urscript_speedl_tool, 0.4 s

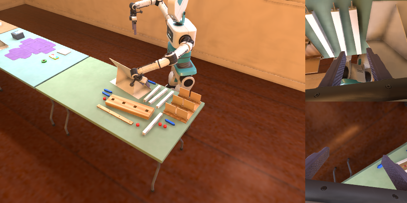R -193 970 2247, 0 100 0, 20 0 -98, 128. L -53 1146 1509, 32 82 48, -84 0 55, 50. Base. Camera 1334, 0 66 75, 100 -1 0

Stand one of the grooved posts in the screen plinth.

speedl(in_tool([0.000, 0.000, 0.000, 0.00, 0.00, 0.00]), a=5) # right
rq_move(0) # right
speedl(in_tool([0.121, 0.004, 0.173, 0.02, 0.01, 0.02]), a=5) # left
rq_move(154) # left
set_base([0.000, 0.000, 0.000])
